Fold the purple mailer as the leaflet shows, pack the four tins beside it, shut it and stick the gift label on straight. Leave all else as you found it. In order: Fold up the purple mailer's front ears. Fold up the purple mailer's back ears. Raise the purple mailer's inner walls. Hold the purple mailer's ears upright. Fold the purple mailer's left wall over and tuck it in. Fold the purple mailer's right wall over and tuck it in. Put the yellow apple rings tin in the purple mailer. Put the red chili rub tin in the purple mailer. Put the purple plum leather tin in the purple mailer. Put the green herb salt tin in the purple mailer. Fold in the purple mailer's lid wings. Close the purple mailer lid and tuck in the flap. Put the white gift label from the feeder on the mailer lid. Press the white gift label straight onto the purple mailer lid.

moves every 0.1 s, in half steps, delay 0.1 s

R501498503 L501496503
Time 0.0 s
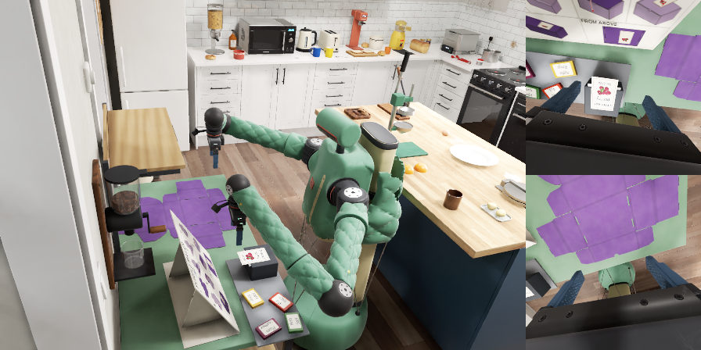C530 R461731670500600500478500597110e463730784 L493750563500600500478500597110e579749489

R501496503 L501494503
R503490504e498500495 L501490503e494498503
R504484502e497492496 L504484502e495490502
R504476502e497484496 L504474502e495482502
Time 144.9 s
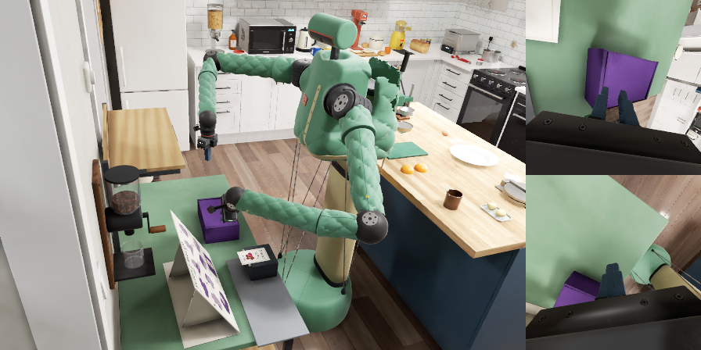C530 R449749706500600500548500588000e447657827 L476761603473579555484440578019e608705528

L520496402538508505500
L528496404538508505500e527498501
L535496401538506505500
L538496403538506505505
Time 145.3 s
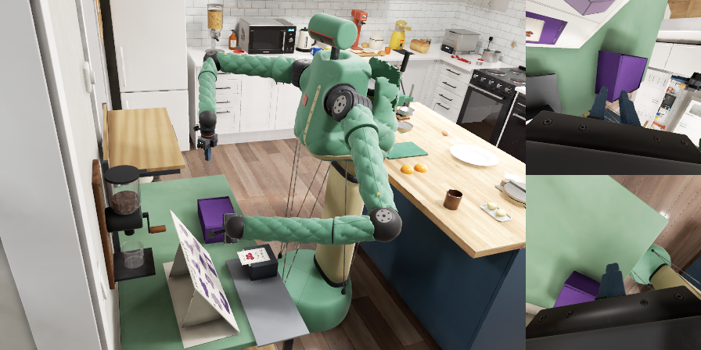C530 R449749706500600500548500588000e447657827 L481761582474560576490420560022e617700527

L540496403538508505500
L542494404538508505503
L543498405538508502500
L545504411538508502506e481540515
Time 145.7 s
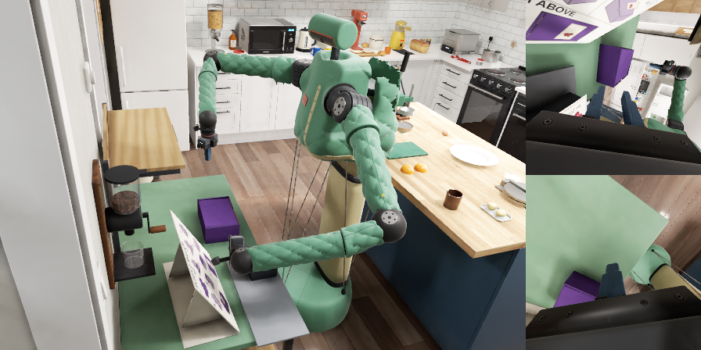C530 R449749706500600500548500588000e447657827 L489761561476536590495407536030e622702528

L550514418538508505500e475548518
L552526428537508504504e470554523
L547544455530508503500
L538558484522508501500
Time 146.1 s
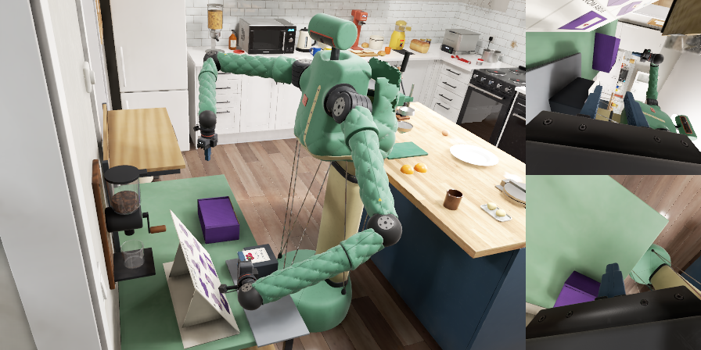C530 R449749706500600500548500588000e447658828 L499765544480511597499401511040e621709531

L520554509512506499500
L506542519504502500500
L500522518
hold
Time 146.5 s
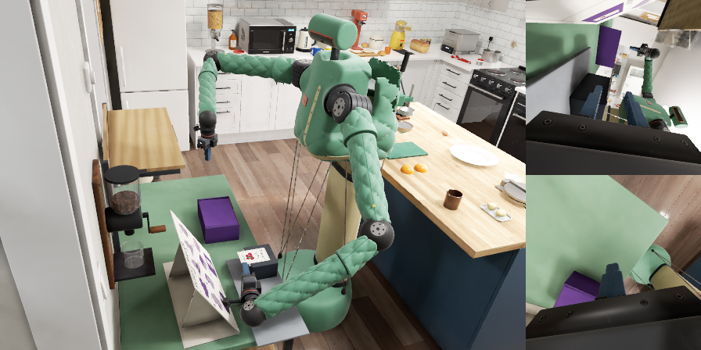C530 R449749706500600500548500588000e447658828 L502775544482503598500400503040e617718535

hold
hold
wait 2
L500496504
L501494507
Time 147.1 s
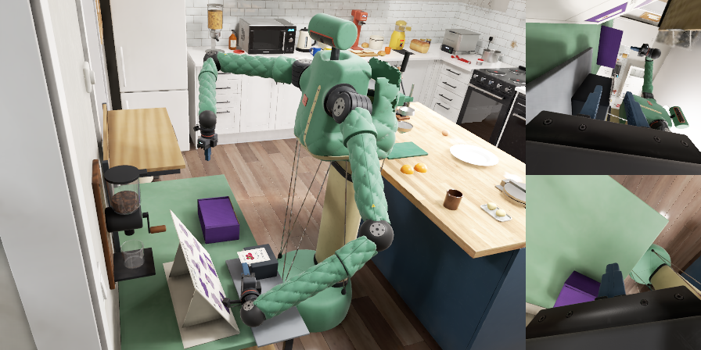C530 R449749706500600500548500588000e447658828 L502776545483503598500400503040e617719536

hold
hold
hold
L498498517498500499492
L497498532498500499485
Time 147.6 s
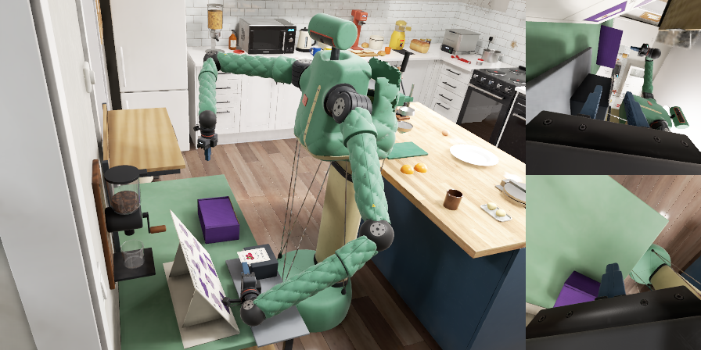C530 R449749706500600500548500588000e447658828 L502776545483503598500400503040e617719536

L496496541
L495496538
L498496526
hold
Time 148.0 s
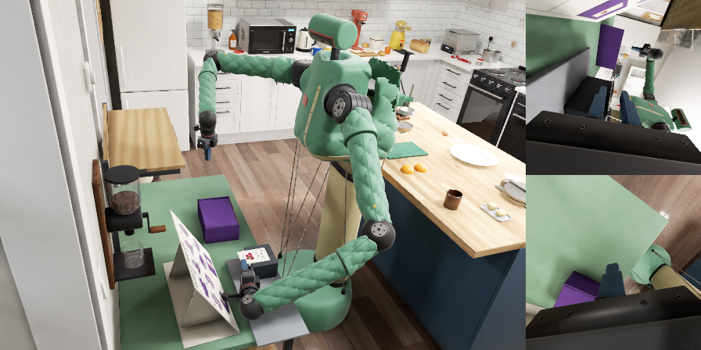C530 R449749706500600500548500588000e447658828 L501776552483504598499400504025e619719536

hold
L502496501500500500475
hold
hold
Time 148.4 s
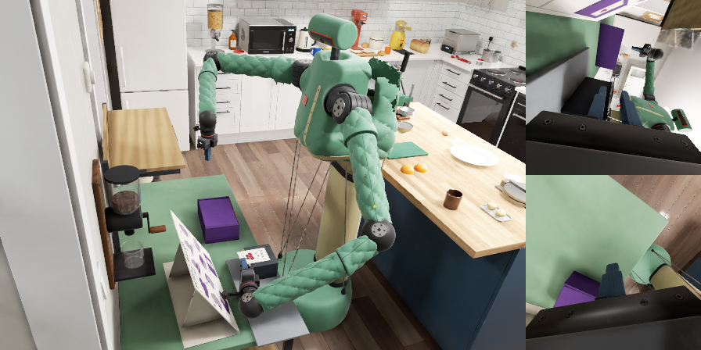C530 R449749706500600500548500588000e447658827 L501776553483504598499400504025e619719537

hold
hold
hold
L496490500e479502500
L488480498
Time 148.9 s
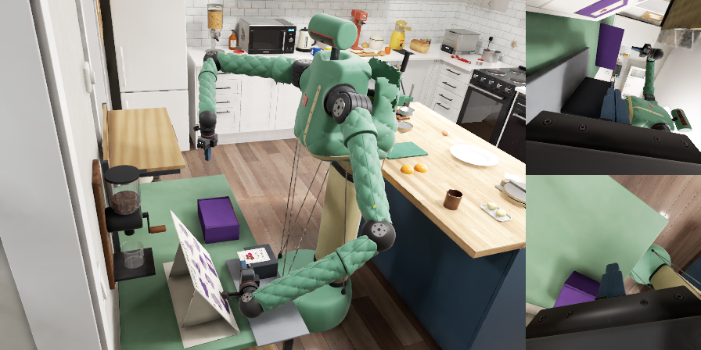C530 R449749706500600500548500588000e447658828 L501776553483504598499400504000e619719537

L480466496
L476460499
L466452509497494501500
L456450524496486500500e498508504
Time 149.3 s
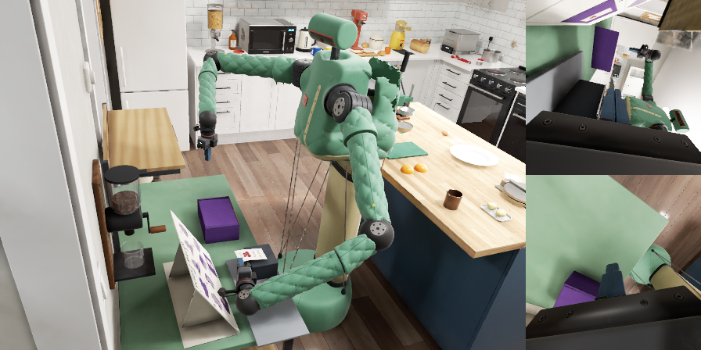C530 R449749706500600500548500588000e447657827 L497771552483504598499400504000e617718535

L445456543493476501500e514536521
L438462558491468500500e523548530
L438464562491462500500
L442464558491462500500
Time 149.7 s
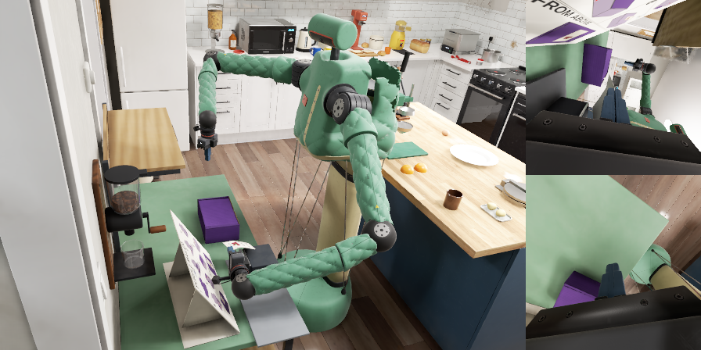C530 R450749706500600500548500588000e447658828 L486762560469508595498400508000e621721538

L451466553494462499500
L458466550495462497500
L469466542495462497500
L476466537495462497500e528480494
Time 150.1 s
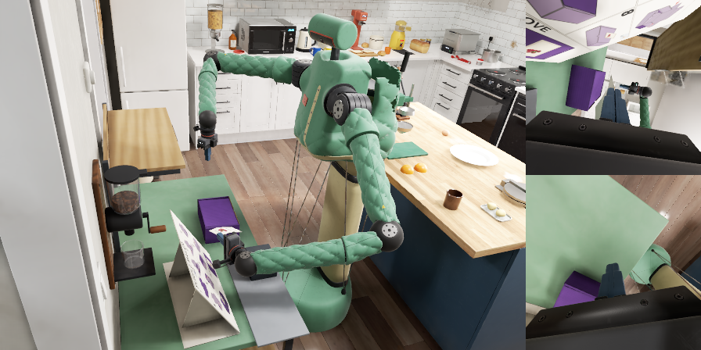C530 R449749706500600500548500588000e447658827 L475756570445513583494401512000e628721539

L487470534496460495500
L494470528496462495500
L497474523496462498500
L500474518496462500500
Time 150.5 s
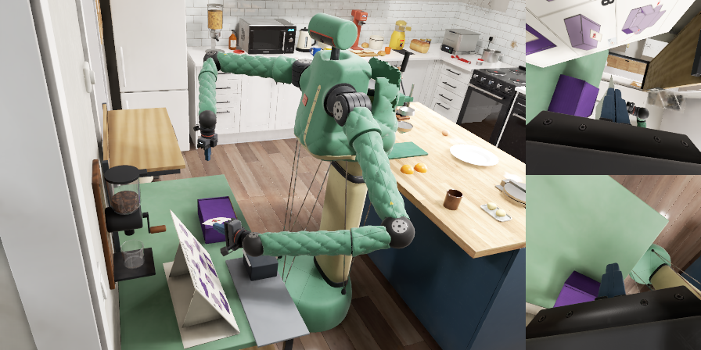C530 R449749706500600500548500588000e447658827 L471750577426518565488402513000e636715537

L501478514496462500500
L503480511496464503500
L503482511495462504500
L502486508495462504500
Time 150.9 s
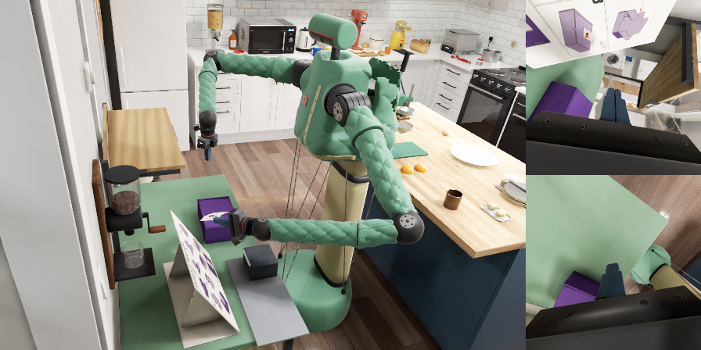C530 R449749706500600500548500588000e447658827 L470746580412519542484402512000e641708535

L503484506495462504500
L506486506497464505500e485488490
L510488503497464505500e486502497
L513488500496462503500e486512501
